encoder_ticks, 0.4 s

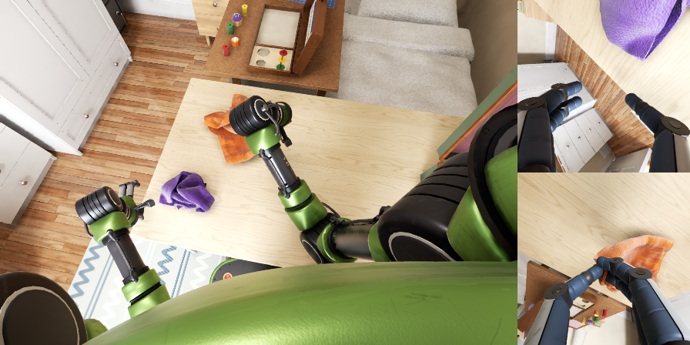R joints -21 3 119 -55 -106 -101, 502 -179 188, 27 -12 -95, -21 96 -18, 0, tips 0 -9 145, 12 -1 146, -12 5 147. L joints 18 -15 118 1 -101 -18, 447 308 62, 67 0 -74, -74 0 -67, 59, tips 0 38 145, 12 -37 146, -12 -37 146. Torso joints 668. Base. Head -15 66. Camera 90 -15 850, 39 -11 -91, -26 -97 0
1804,2087,3401,1426,841,899,0,0,-9,145,12,-1,146,-12,5,147,2255,1878,3386,2058,903,1843,59,0,38,145,12,-37,146,-12,-37,146,668,0,0,2048,1878,2799

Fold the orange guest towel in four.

1853,2009,3506,1425,859,873,0,0,20,127,12,-22,133,-12,-19,134,2254,1879,3385,2058,903,1844,59,0,39,145,12,-38,146,-12,-38,147,668,0,0,2048,1878,2799
